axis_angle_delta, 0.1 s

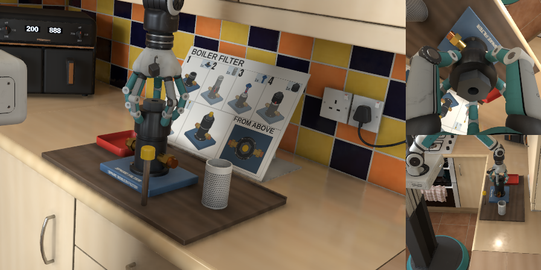R 575 207 168, 0 0 -100, 6 100 0, 75, tips 0 -46 147, 43 -14 146, 26 36 146, -27 36 146, -43 -14 146. Base. Camera -61 -680 477, 63 71 -30, 76 -64 11

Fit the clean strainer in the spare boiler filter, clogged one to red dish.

position: 0.1 0.0 0.4; rotation: 0.00 0.00 1.00 26.5; gripper: 6.0; thumb: 0.0 2.4 -0.8; index: -3.0 0.8 -1.2; middle: -1.8 -2.5 -1.2; ring: 1.8 -2.5 -1.2; little: 3.0 0.8 -1.2
base: 0.0 0.0 0.0
